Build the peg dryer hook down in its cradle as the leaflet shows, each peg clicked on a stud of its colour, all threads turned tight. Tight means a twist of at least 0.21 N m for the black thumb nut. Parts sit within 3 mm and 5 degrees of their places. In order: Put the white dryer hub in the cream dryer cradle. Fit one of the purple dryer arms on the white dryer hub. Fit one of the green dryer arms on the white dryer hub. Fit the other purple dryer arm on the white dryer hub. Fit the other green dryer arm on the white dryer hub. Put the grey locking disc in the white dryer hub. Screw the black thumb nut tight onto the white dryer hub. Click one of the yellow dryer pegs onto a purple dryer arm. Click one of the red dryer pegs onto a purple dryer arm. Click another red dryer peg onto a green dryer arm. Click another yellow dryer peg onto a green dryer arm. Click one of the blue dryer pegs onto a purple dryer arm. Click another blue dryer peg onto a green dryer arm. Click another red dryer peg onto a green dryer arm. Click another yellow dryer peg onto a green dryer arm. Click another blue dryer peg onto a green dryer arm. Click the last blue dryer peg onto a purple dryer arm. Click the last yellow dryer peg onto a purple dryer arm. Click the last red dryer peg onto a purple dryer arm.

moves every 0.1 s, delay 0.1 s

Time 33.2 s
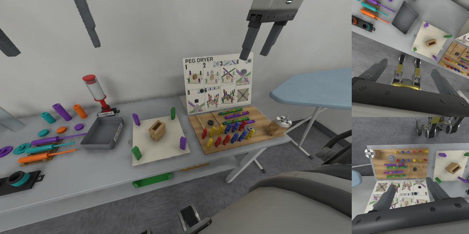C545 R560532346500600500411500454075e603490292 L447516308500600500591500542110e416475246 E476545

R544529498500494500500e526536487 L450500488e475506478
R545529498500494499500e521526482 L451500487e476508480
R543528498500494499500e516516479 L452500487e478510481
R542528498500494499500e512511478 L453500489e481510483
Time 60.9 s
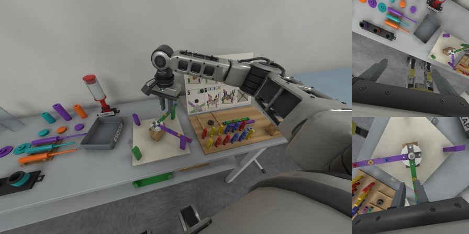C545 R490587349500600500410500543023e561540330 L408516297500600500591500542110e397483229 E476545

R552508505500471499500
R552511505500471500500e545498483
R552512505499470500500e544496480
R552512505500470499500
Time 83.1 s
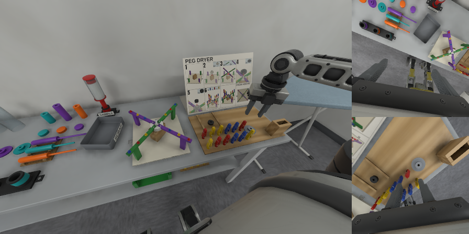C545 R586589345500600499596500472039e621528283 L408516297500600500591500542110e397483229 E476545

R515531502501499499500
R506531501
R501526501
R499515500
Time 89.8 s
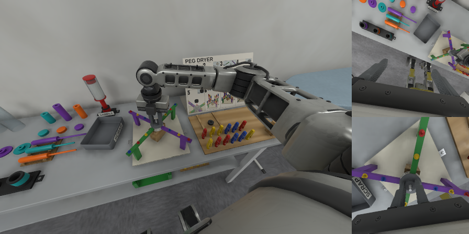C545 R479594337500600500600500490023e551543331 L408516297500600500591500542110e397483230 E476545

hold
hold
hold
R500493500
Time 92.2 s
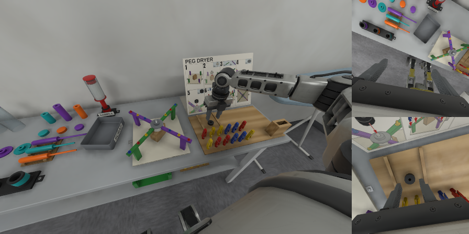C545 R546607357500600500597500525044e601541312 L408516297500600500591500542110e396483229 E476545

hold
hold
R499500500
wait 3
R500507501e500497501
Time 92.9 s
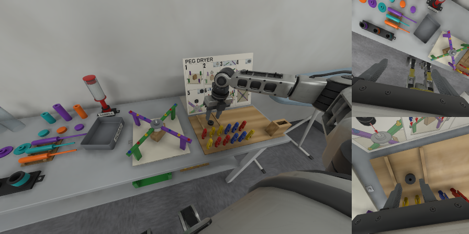C545 R546607357500600500597500525044e601541312 L408516297500600500591500542110e396483229 E476545

R500515501e498501502
R500518500
R500518499
R500514500
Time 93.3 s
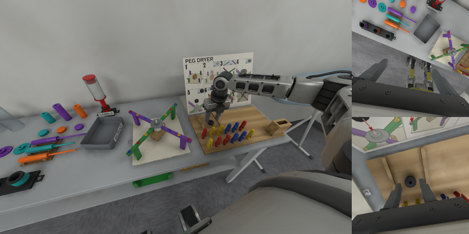C545 R546612357500600500597500525044e600541312 L408516297500600500591500542110e397483229 E476545

R500510500
R500506500
hold
hold
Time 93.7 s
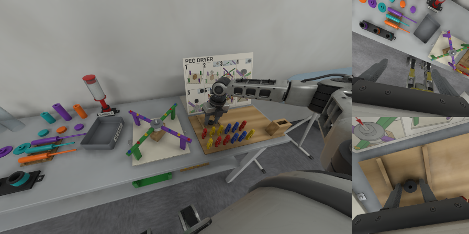C545 R546616357500600500597500525044e599543313 L408516297500600500591500542110e397483229 E476545

R500500500500500500460
R500500500500500500460
R500500500500500500465
hold
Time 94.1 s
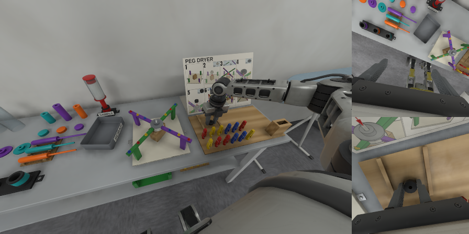C545 R546617357500600500597500525030e599543313 L408516297500600500591500542110e397483229 E476545

R499498500500499500500
R493490498500497500500
R484481495500495501500
R471477491500492500500
R459476489500488500500
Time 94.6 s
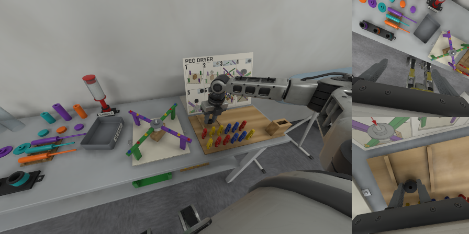C545 R542612356500600500596500529030e599542313 L408516297500600500591500542110e397483229 E476545

R454476487500486500500
R453477486500486500500e473496519
R453477487500486500500
R454476487500486500500
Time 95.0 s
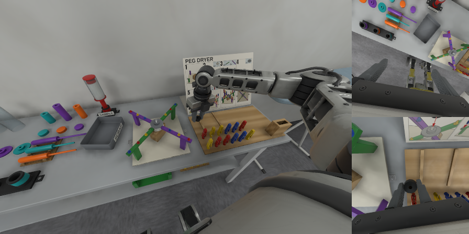C545 R523602350500600500588500547030e589541321 L408516297500600500591500542110e397483229 E476545

R454476487500486500500
R454476486500486500500
R453476487499486500500
R453477487500486500500
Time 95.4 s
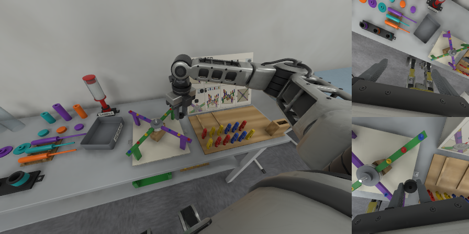C545 R503591344500600500576499565030e573539328 L408516297500600500591500542110e397483229 E476545

R454478487500486501500e458489508
R457483488500487501500e461490505
R472501492500492500500e474498502
R488517496500497500500
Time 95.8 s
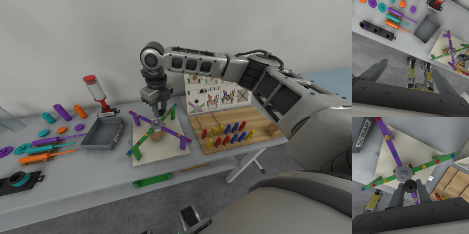C545 R482582338500600500560500580030e554535332 L408516297500600500591500542110e396483229 E476545

R497514499
hold
R500501500
hold
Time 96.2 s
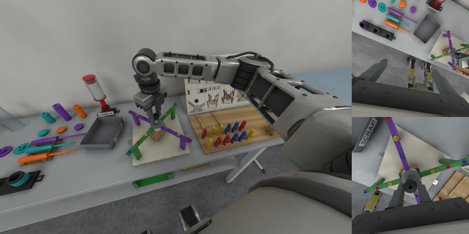C545 R479586336500600500558500581030e551537331 L408516297500600500591500542110e397483229 E476545

hold
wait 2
R501500501
hold
hold
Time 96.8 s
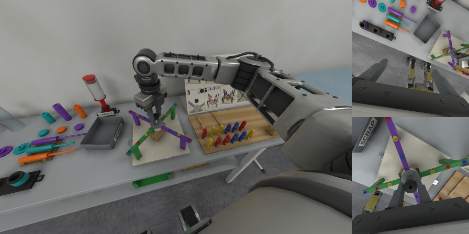C545 R479586337500600500558500581030e551537331 L408516297500600500591500542110e397483229 E476545

hold
R500502500
R500504500
R500505500
R500505500
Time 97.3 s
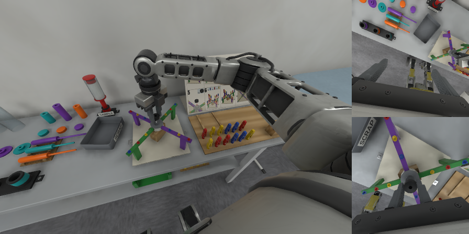C545 R479587337500600500558500581030e551538331 L408516297500600500591500542110e397483229 E476545

R500506500
R500507499
R500509500
R500511500499502500500
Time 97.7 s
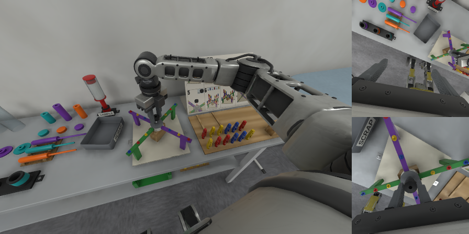C545 R479588337500600501558500581030e551538332 L408516297500600500591500542110e397483230 E476545

R500511500499514500500
R500512500500529499500
R500511500500542499500
R500502500500550500500
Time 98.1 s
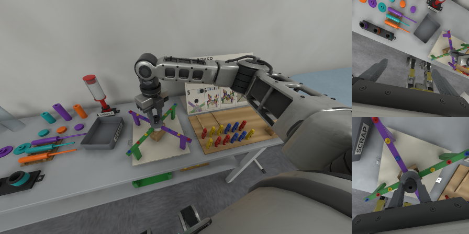C545 R479591337500600500575500567030e551540331 L408516297500600500591500542110e397483230 E476545

R501502500500553500500e500501500
R501502500500554500500
R501502500500554500500
R501502500500554500500
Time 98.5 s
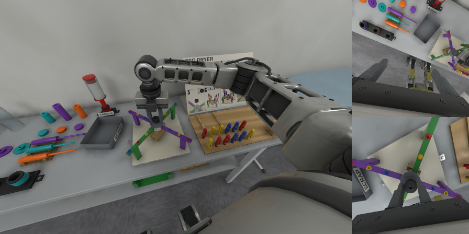C545 R479590337500600500600500495030e551540331 L408516297500600500591500542110e397483230 E476545

R501502500500554500500
R500502500500554500500
R500502500500554500500e500503499
R501502500500554500500
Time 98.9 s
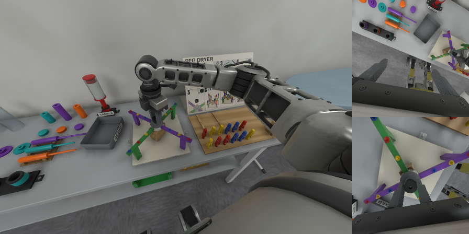C545 R479591337500600500564500423030e551543331 L408516297500600500591500542110e397483230 E476545

R501502500500554500500
R500502500500554500500
R500502500500554500500e499502500
R500502500500554500500
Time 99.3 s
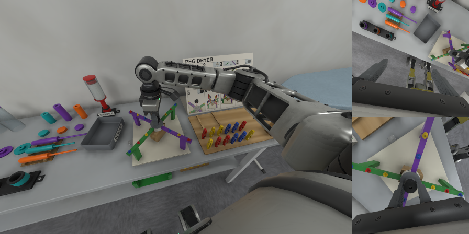C545 R480591337500600500488500401030e551545330 L408516297500600500591500542110e396483229 E476545

R500502500500554500500
R500502500500554500500
R500502500500553500500
R500502500500553500500
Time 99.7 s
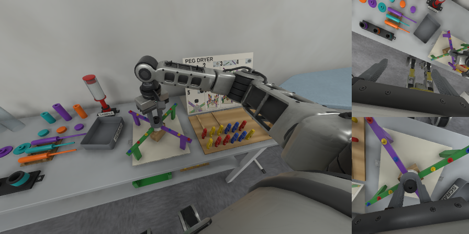C545 R479591337500600500419500441030e551547330 L408516297500600500591500542110e397483230 E476545

R500502500500554500500e500504499
R500502500500554500500
R500502500500554500500
R500502501500554500500
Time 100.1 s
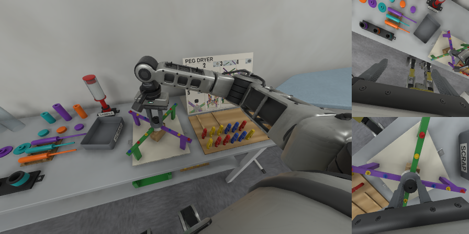C545 R479591336500600500402500518030e550549330 L408516297500600500591500542110e397483230 E476545

R500502501500554500500
R501502500500553500500e500504499
R501502500500546500500
R501502500500536500500
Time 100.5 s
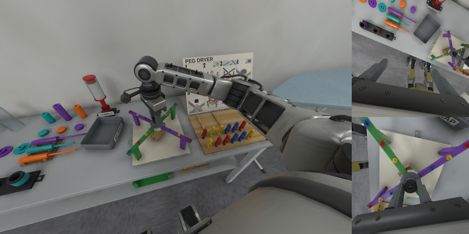C545 R479591337500600500446500584030e549552329 L408516297500600500591500542110e397483230 E476545

R501502500500521500500
hold
hold
R501502500500500500510
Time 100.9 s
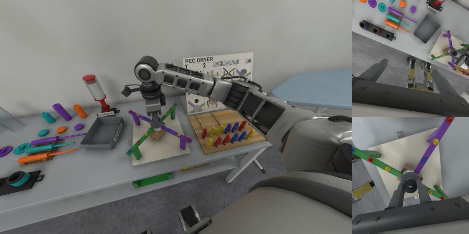C545 R479591337500600500477500597030e549553328 L408516297500600500591500542110e397483230 E476545

hold
hold
hold
R500499500500498500500
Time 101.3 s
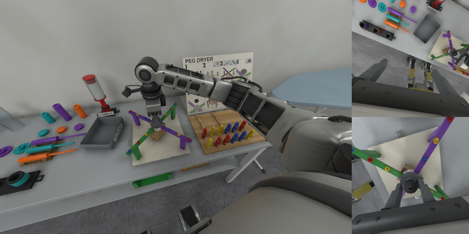C545 R479592336500600500477500597040e549553328 L408516297500600500591500542110e397483229 E476545

R500499501500485500500
R500498501500471500500
R500499500500458500500
R500500500500450500500
